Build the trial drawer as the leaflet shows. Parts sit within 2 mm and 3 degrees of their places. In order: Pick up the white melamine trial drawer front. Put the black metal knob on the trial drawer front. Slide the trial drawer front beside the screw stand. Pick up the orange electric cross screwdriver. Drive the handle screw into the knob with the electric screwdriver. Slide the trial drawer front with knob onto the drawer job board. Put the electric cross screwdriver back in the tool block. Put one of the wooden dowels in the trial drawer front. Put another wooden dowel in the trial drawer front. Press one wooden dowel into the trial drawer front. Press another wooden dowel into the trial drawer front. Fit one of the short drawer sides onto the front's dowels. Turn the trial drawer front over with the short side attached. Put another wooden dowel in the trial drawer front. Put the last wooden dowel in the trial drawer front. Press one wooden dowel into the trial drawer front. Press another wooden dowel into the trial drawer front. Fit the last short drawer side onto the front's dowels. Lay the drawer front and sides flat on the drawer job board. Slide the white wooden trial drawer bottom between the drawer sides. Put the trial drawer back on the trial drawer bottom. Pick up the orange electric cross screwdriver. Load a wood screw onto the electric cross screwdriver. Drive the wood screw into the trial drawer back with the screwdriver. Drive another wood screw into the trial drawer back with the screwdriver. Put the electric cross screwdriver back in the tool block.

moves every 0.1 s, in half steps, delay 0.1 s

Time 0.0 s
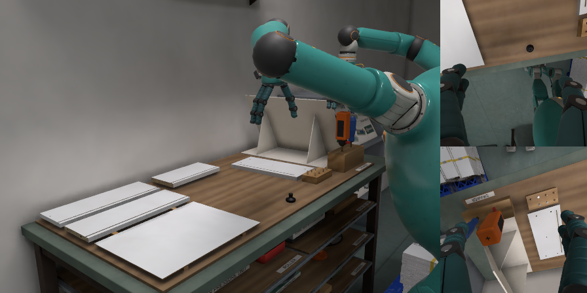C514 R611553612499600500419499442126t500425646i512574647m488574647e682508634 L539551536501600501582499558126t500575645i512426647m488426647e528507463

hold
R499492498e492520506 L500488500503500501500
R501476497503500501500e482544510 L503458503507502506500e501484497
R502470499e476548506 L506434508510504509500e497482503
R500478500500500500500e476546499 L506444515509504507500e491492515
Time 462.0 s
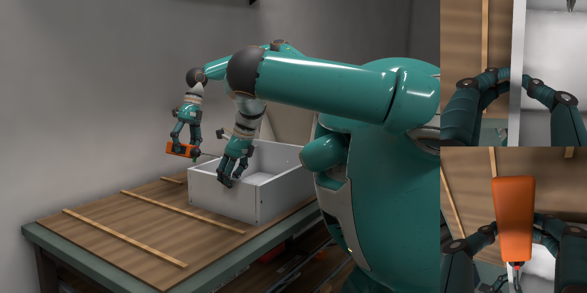C514 R468581561478594475560533573035t500475645i512528646m488528646e550508599 L504594519475594523565499576008t500516644i512490645m488491645e513515435

R500498500
hold
hold
R497504500
R496512498 L500502503
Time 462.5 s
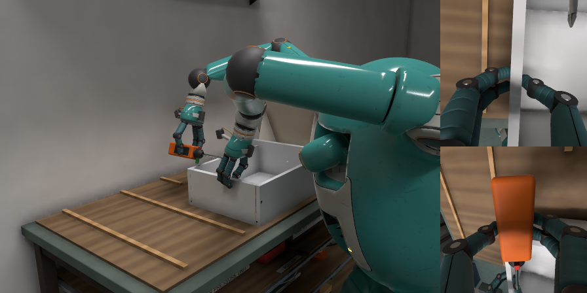C514 R469581560479594474560533572035t500475645i512528646m488528646e550508599 L504594519475594523565499576008t500516644i512490645m488491645e513514435

R496514498
R496512498 L500502503
R498510497 L500504503
R498510497 L500506503
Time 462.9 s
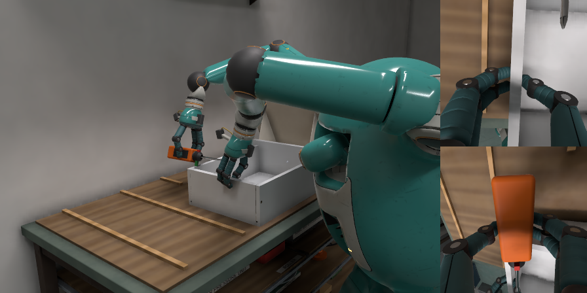C514 R468584560479594474560533572035t500476645i512528646m488528646e549510599 L504594519475594523565499576008t500516644i512490645m488491645e513515435

R499508498
R500500503 L498508501
R499476508 L498510501
R490458517 L498512501
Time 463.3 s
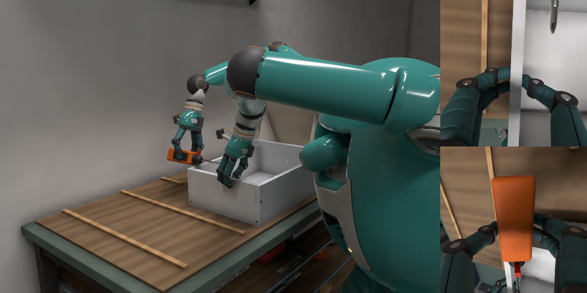C514 R468586559479594474560533572035t500476645i512528646m488528646e548510599 L504594519475594523565499576008t500516644i512490645m488491645e513515435

R462468526
R432488533 L500514503
R418500534
R416500535 L498514501
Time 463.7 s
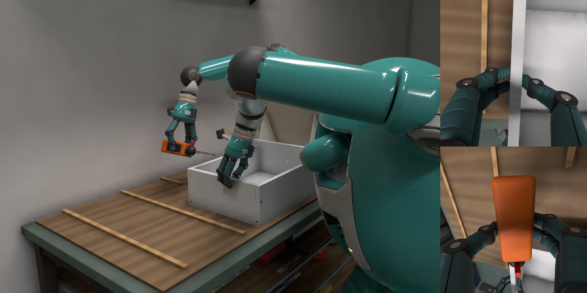C514 R461580564479594474560533572035t500476645i512528646m488528646e544514599 L504594520474594523565499576008t500516644i512490645m488491645e513515435

R418502534e432548479
R424510532
R447538522
R474566512
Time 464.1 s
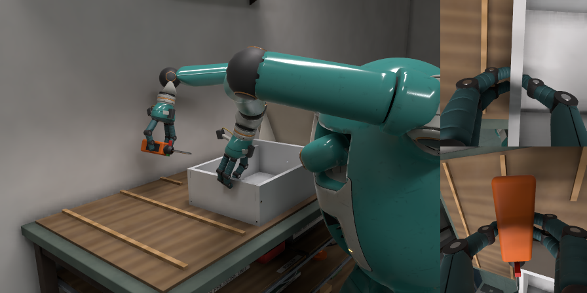C514 R443581571479594474560533572035t500476645i512528646m488528646e529526595 L504594520474594523565499576008t500516644i512490645m488491645e513515435

R491582504
R500582500
R505562496
R506538495
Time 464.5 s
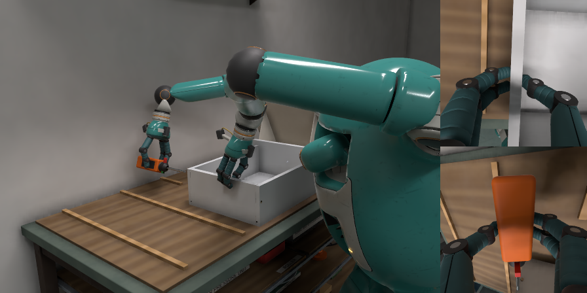C514 R440598573479594474561533572035t500476645i512528646m488528646e526534593 L504594520474594523565499576008t500516644i512490645m488491645e513515435

R503516498
hold
hold
R503500500
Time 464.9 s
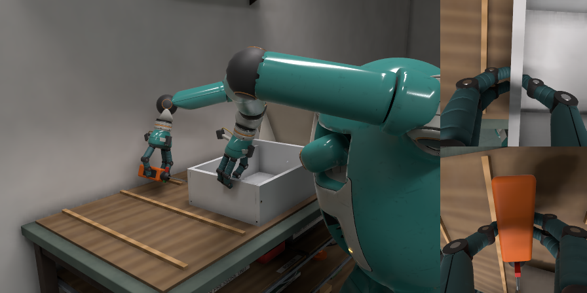C514 R441603572479594474561533572035t500476645i512528646m488528646e526535593 L504594520474594523565499576008t500516644i512491645m488491645e513515435

R504502499
R504502499
R504500499
R506498498
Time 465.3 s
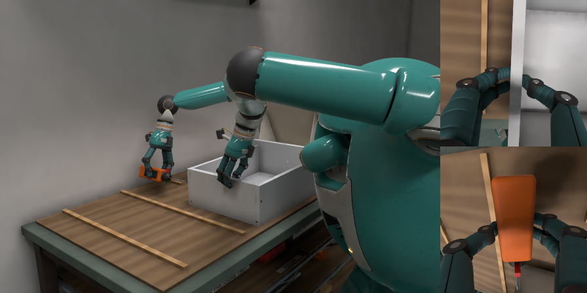C514 R442604571479594474560533572035t500476645i512528646m488528646e527535594 L504594520474594523565499576008t500516644i512491645m488491645e513515435

R505498496
hold
R502500499
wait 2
R504500495 L497514502
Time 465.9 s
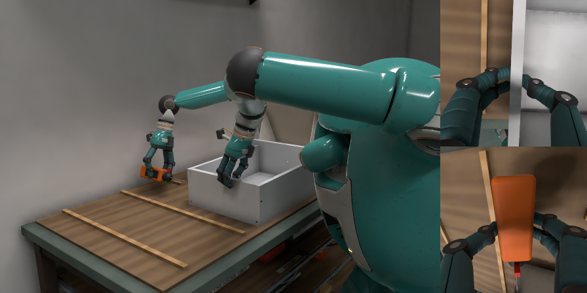C514 R442603571479594475561533572035t500476645i512528646m488528646e528534594 L504594520474594523565499576008t500516644i512491645m488491645e513515435

R507500492 L495516504
R508500491
R512500489 L494516505
R514502485 L492516506
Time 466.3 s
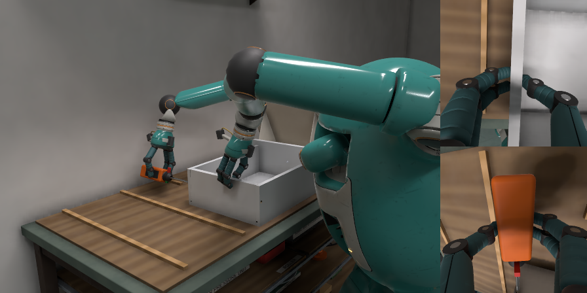C514 R443603571478594475561533572035t500476645i512528646m488528646e528534595 L504594520475594523565499576008t500516644i512491645m488491645e513515436

R517502482 L490516507
hold
R515504484
hold
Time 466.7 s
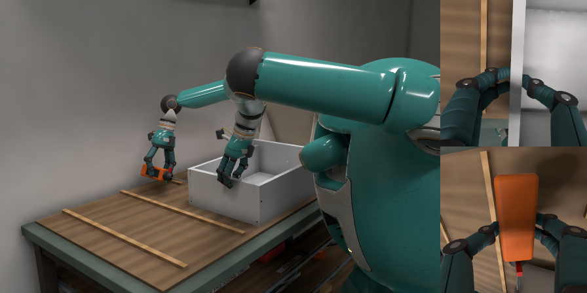C514 R443603571476594475561534572035t500477644i512529647m488529647e530533595 L504594520475594523565499576008t500516644i512490645m488491645e513515436

hold
R515504484
R515504484
hold
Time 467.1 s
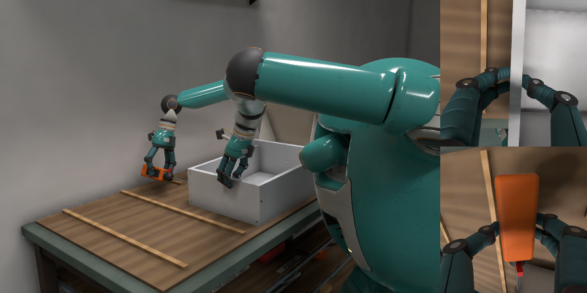C514 R443603571476594475560534572035t500477644i512530647m488529647e530533595 L504594520475594523565499576008t500516644i512490645m488491645e513515436

hold
R515506484
hold
hold
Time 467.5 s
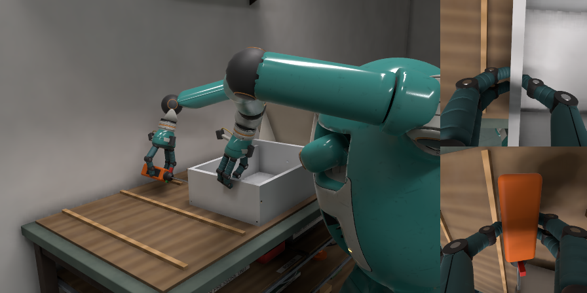C514 R443603570476594475560535572035t500479643i512531648m488531648e530533596 L504594520475594523565499576008t500516644i512490645m488491645e513515436

R516506485
R518506484
hold
hold
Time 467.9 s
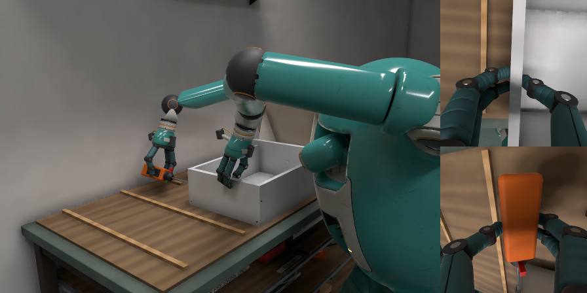C514 R443603570475594475560535572035t500479643i512531648m488531648e530533596 L504594520475594523565499576008t500516644i512490645m488491645e513515436

R512506489 L492514506
R507506492 L494514505
R502504496 L495514504
R500504500 L497514502
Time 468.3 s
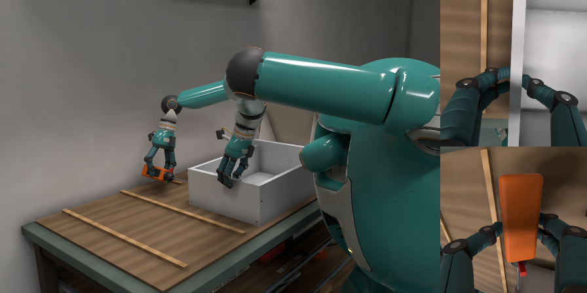C514 R443603570477594474561535571035t500479643i512532648m488531648e530533595 L504594519475594523565499576008t500516644i512490645m488491645e513515435

R495502506 L497510502
R488500511 L498508501
R482500516 L498506501
R484500515 L498502501
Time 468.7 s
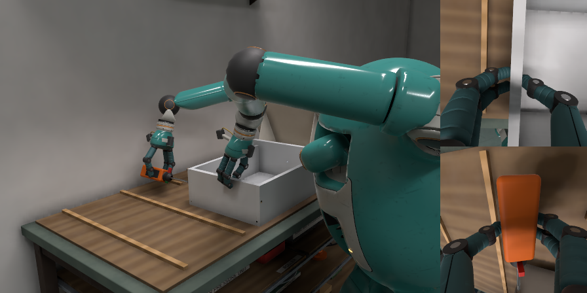C514 R442603571479594474561534572035t500478643i512531648m488530648e528535594 L504594519475594523565499576008t500516644i512490645m488491645e513515435

R489498508
R497498502
hold
hold
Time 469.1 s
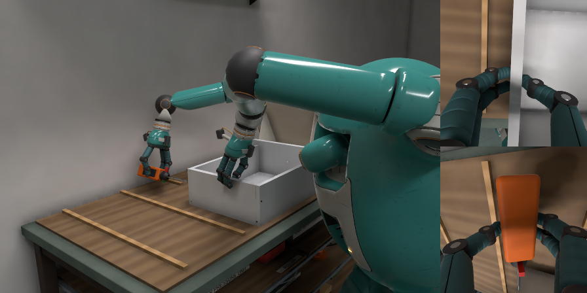C514 R439603573479594474560533572035t500478643i512531648m488530648e526536593 L504594519475594523565499576008t500516644i512490645m488491645e513515435

hold
hold
R500502500
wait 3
R498466501 Lt500484493i500512495m500513495
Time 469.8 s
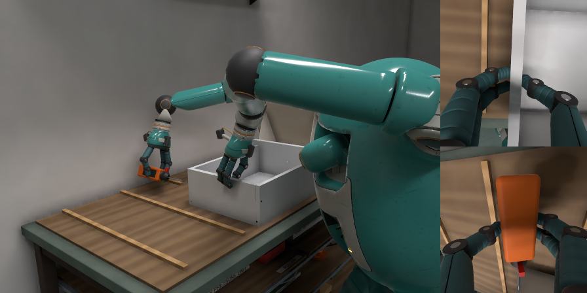C514 R439604573479594474560533572035t500478643i512531648m488530648e526536593 L504594519475594523565499576008t500516644i512490645m488491645e513515435

R498432501 Lt500499500i500501500m500501500
R498416501 Lt500501500i500499500m500499500
R502422499 Lt500502500i500497500m500497500
R505420496e506462501 Lt500503500i500497500m500497500
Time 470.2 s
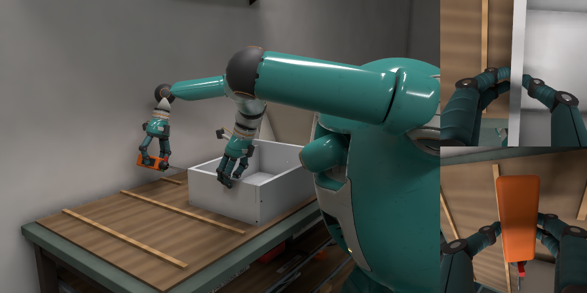C514 R439592574479594474560533572035t500478643i512531647m488530648e526532593 L504593519475594523565499576011t500518645i512489646m488489646e513515435

R510420493 L500496500t500508500i500488500m500489500
R526422478500502500500 L500460500t500513501i500484501m500484501
R543428463 L499420498t500504501i500492501m500492501
R555430457502504499500 L496406491498498501500t500509501i500490501m500489501
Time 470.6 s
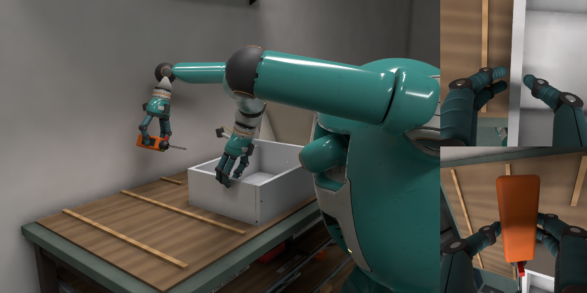C514 R442575571478594475561533572035t500478643i512531647m488530648e529524594 L504590520475594523565499576027t500525645i512480646m488480646e513513435

R555440457 L486414475t500506500i500491500m500491500
R534466472500502500500 L464436442492496503500
R510488490 L445460409489492506500m500495500
L437480392488488507500
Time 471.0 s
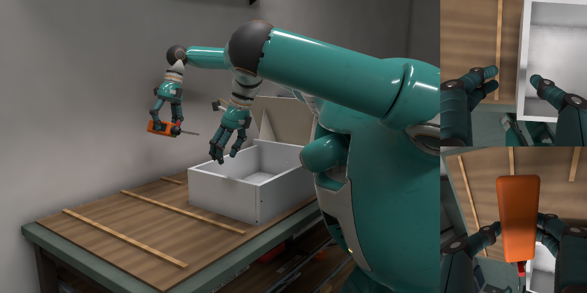C514 R453563563477594476562533571035t500478643i512531647m488530648e537516597 L500572513473594520564502577047t500533645i512469647m488469646e514503427

L435488389488486507500e499476426
L436490388488484507500
L435488386488482504500
L435490389491482502500
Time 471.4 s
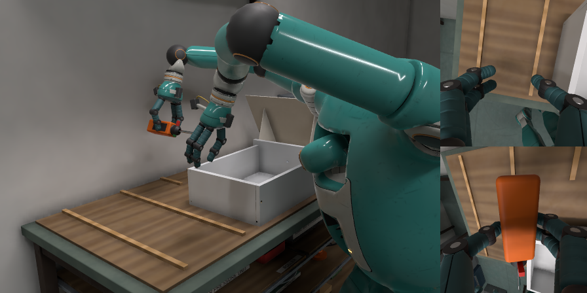C514 R452563563478594476562533571035t500478643i512531647m488530648e537516597 L486568489466594509555512582050t500534645i512467647m488467647e514498410

L435490389492478503500
L434490387494476502500
L435490389497474502500
L436490388498472501500
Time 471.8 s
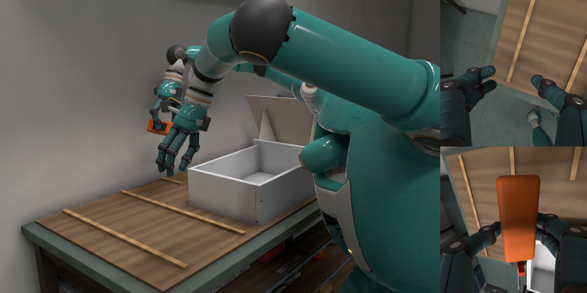C514 R452563563478594476562533571035t500478643i512531647m488530648e537516597 L471566464464593499541517589050t500534645i512467646m488467647e515498394

L435488389500470500500e516500448
L435490389503468500500
L435490389508468501500
L435492386513466500500
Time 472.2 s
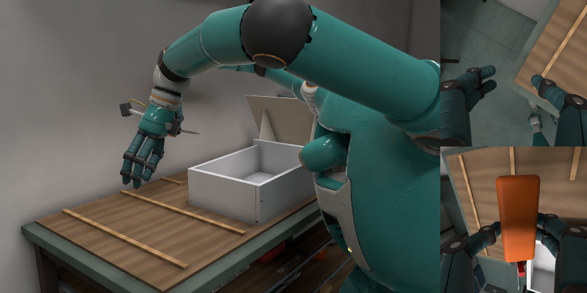C514 R452562563478594476562533571035t500478643i512531647m488530648e537516597 L457563439465593491520516597050t500534645i512467646m488467647e518499382

L435488386517464502500
L436488388518464504500
L441490394518466504500
Rt500530485i500471490 L464494435511478502500
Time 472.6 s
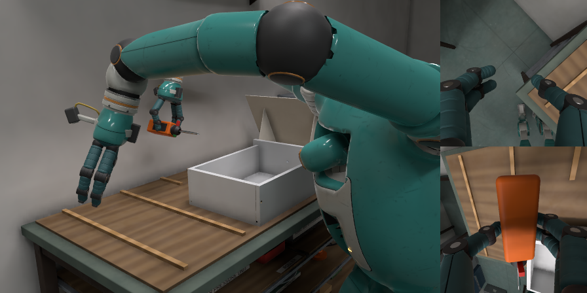C514 R452563563478594476562533571035t500478643i512531647m488530648e537516597 L442561414466594494493504600050t500534645i512467646m488467647e521503372

L488500477
hold
hold
hold
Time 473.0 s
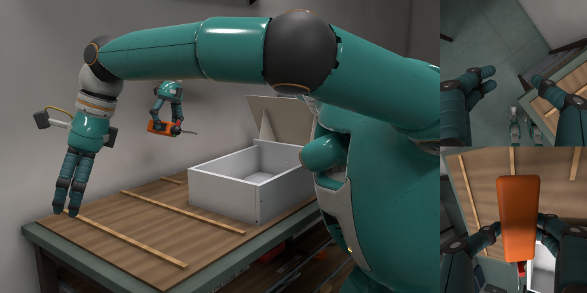C514 R452563563478594476562533571035t500478643i512531647m488530648e537516597 L437560406466594496484499599050t500534645i512467646m488467647e521505370

hold
R500498497
R500496497
hold
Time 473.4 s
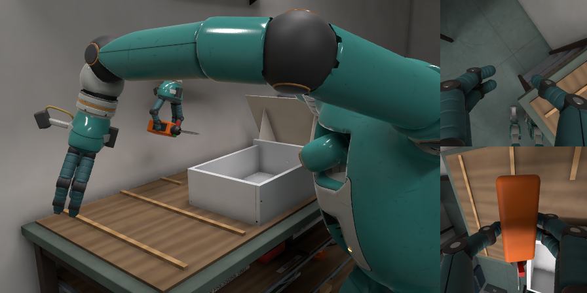C514 R452563562478594476562533571035t500478643i512531647m488530648e537516597 L437560406466594495484499599050t500534645i512467646m488467647e521505370

hold
hold
B499500497
B495501490
L501498502 B490503480
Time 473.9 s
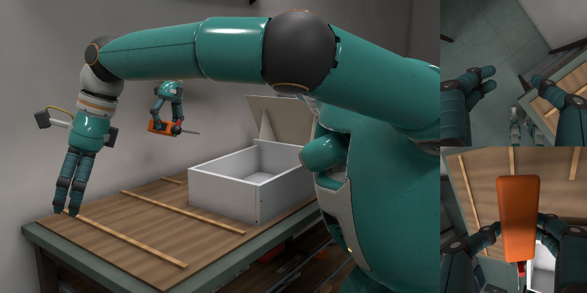C514 R453563563478594476563533570035t500478643i512531647m488530648e538516597 L437560407466594496484499599050t500534645i512467646m488467647e521505370

B485505469
B480506459
B476508450
B472509442
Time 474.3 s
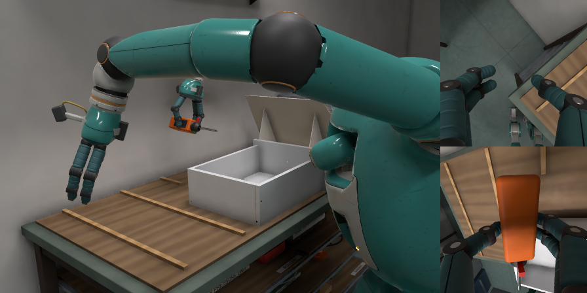C514 R471562576475594478570533563035t500478643i512531647m488530648e556516600 L439560422466594499495499600050t500534645i512467646m488467647e519505376

B469510435
Rt500531484 B467511429
B465512425
B464513424
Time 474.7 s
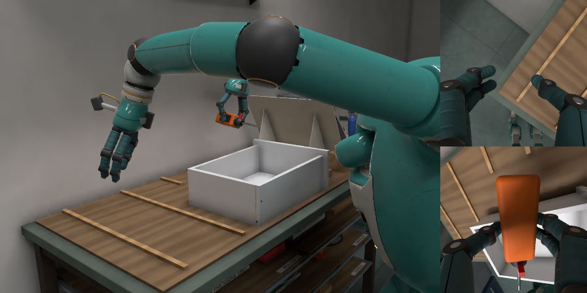C514 R511562596471594484581533548035t500478643i512531647m488530648e596516602 L447560452467594506515499599050t500534645i512467646m488467647e516505389

B463513422
B464513422
B464512424
B466511428
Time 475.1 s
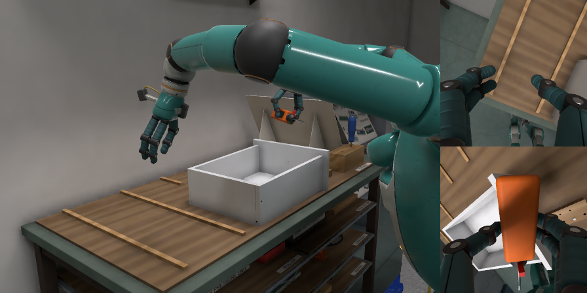C514 R560562607468594491590533527035t500478643i512531647m488530648e644516593 L464560482469594514538499592050t500534645i512467646m488467647e516505405

B468511433
B471510439
B475508445
B479507455
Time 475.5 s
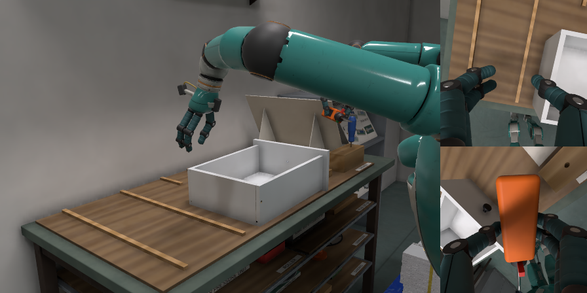C514 R603562608467594498594533508035t500478643i512531647m488530648e684516576 L484560504472594520556499583050t500534645i512467646m488467647e520505419

B483505465
B488503474
B493502485
hold
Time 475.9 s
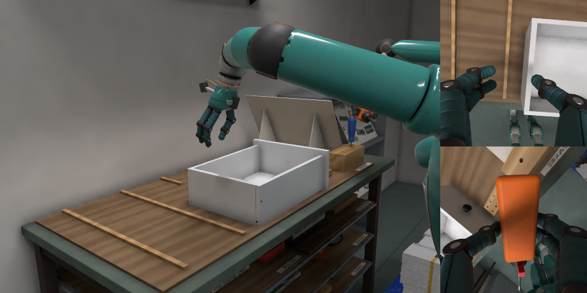C514 R624562605467594501594533499035t500478643i512531647m488530648e704516564 L495560514474594523564499577050t500534645i512467646m488467647e523505427

hold
hold
hold
hold
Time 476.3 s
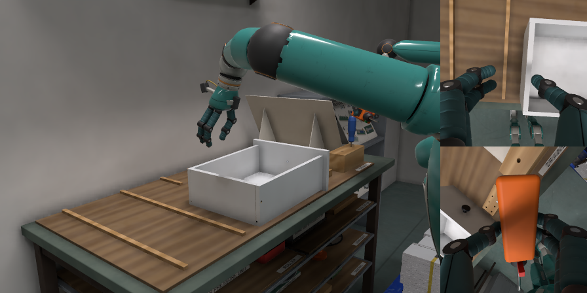C514 R624563605467594501594533499035t500478643i512531647m488530648e705516563 L495560514475594523564499577050t500534645i512467646m488467647e523505427

hold
hold
hold
E512491
E536473
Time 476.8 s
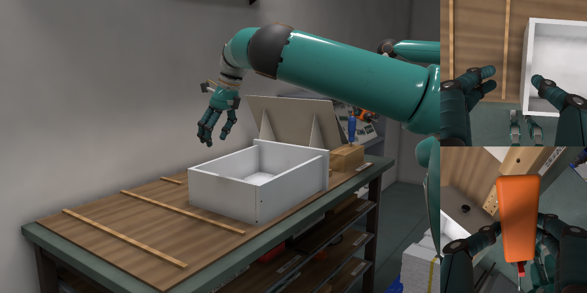C514 R624562605467594501594533499035t500478643i512531647m488530648e705516563 L495560514474594523564499577050t500534645i512467646m488467647e523505427

E560454
E569447
E556458
hold
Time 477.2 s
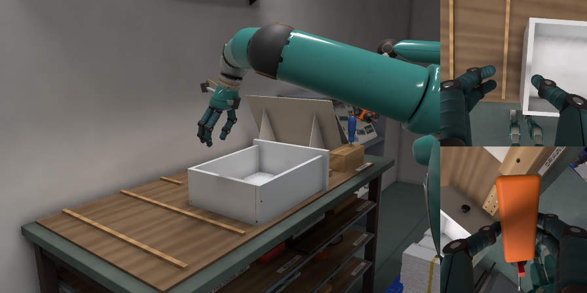C514 R624562605467594501594533499035t500478643i512531647m488530648e705516563 L495560514474594523564499577050t500534645i512467646m488467647e523505427

hold
hold
hold
hold
hold
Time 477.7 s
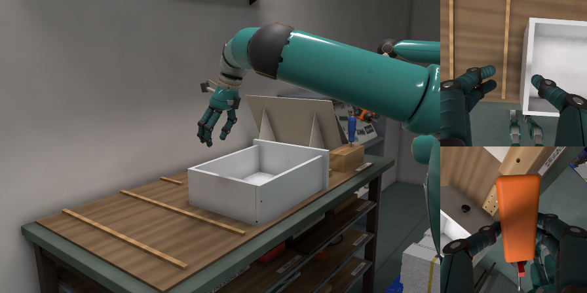C514 R624562605467594501594533499035t500478643i512531647m488530648e705516563 L495560514474594523564499577050t500534645i512467646m488467647e523505427

R498496499501498503500
R490490498514486512500
R483482495527472524500
R479478494535466530500t500531483i500471491m500470490
R476478495537466530500
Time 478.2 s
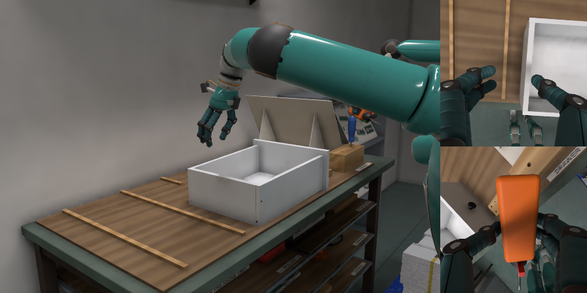C514 R622561605458591506590541512035t500478643i512531647m488530648e709513560 L495560514475594523564499577050t500534645i512467646m488467647e523505427

R476478495537470530500
R476476497539472531500
R474476496542476530500
R472476495544478529500
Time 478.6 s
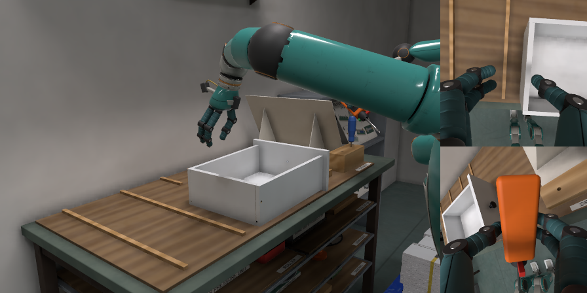C514 R616556604436575519573551546035t500479643i512531648m488531648e716506553 L495560514475594523564499577050t500534645i512467646m488467647e523505427

R472478495546482530500
R472478495544486531500
R477486497534492522500
R483494500523498513500
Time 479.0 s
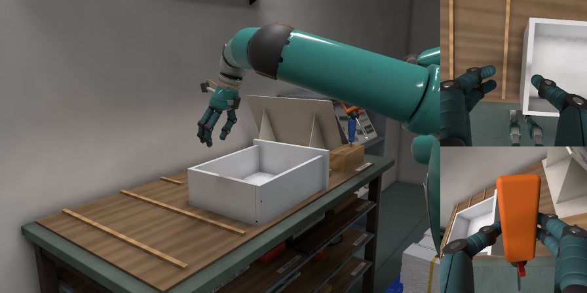C514 R609551603419550530554545571035t500479643i512531648m488531648e719503549 L495560514475594523564499577050t500534645i512467646m488467647e523505427

R486498497515498510500
R488498497515498510500
R486498497515498510500e484486502
R486500497516498509500e481486505
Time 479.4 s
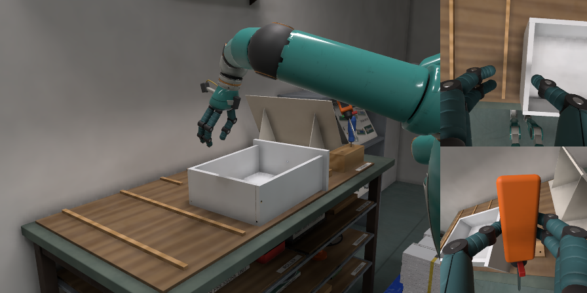C514 R606550603414537535549538578035t500479643i512531648m488531648e719503549 L495560514474594523564499577050t500534645i512467646m488467647e523505427

R479504494520498510500e482502512
R472506495529502514500e487524523
R470514494531506515500
R471508497532510513500
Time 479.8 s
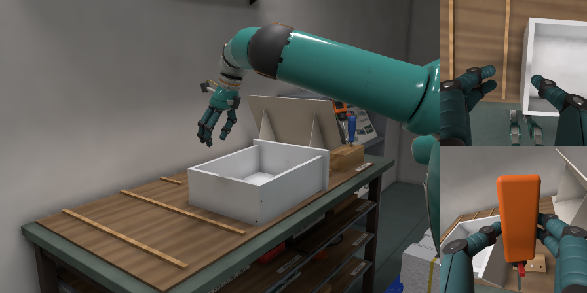C514 R601551602411524540545529584035t500479643i512531648m488531648e715503552 L495560514475594523564499577050t500534645i512467646m488467647e523505427

R471510497531514508500
R470510494528516505500e494594532
R468514494527520502500e476590531 Le500500500
R464524492527524498500e461596532
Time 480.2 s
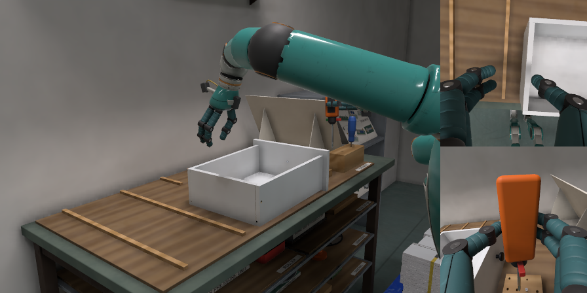C514 R595553602415507552553514584035t500479643i512531648m488531648e714522560 L496560514474594523564499577050t500534645i512467646m488467647e523505427

R468538494521524496500e455594527
R481546494512514496500
R494550498
R503552499
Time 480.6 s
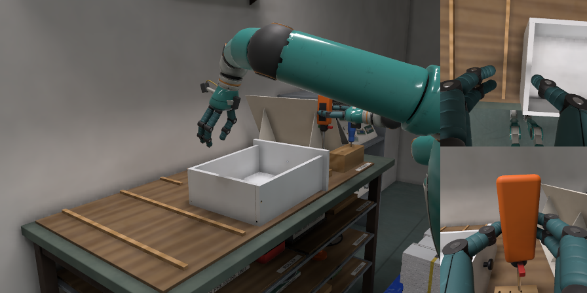C514 R589560601424500565565501576035t500479643i512531648m488531648e706541565 L495560514474594523564499577050t500534645i512467646m488467647e523505427

R503546499
R501526498
hold
hold
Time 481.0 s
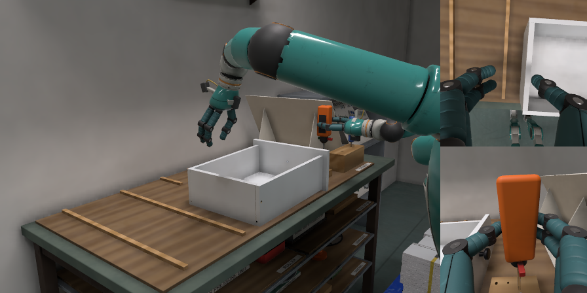C514 R589570601424500565565501576035t500479643i512531648m488531648e705549564 L495560514474594523564499577050t500534645i512467646m488467647e523505427

hold
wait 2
R499496502
hold
hold
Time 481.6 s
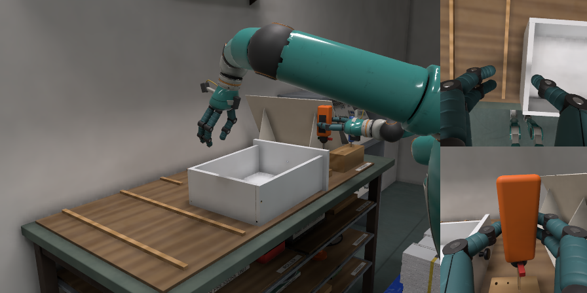C514 R589570601424500565565501576035t500479643i512531648m488531648e705548564 L495560514474594523564499577050t500534645i512467646m488467647e523505427

hold
R503506499
R504512500
R504514500
R502510501
